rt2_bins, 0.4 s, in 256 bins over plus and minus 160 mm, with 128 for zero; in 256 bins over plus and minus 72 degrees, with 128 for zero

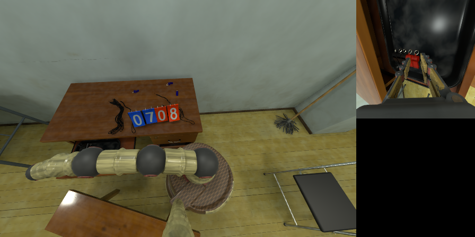R 627 582 37, 38 -26 -89, -74 49 -46, 31. Base. Camera 30 158 937, 39 -32 -86, -63 -78 1

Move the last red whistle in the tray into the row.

0 127 128 128 128 128 128 194 128 128 128
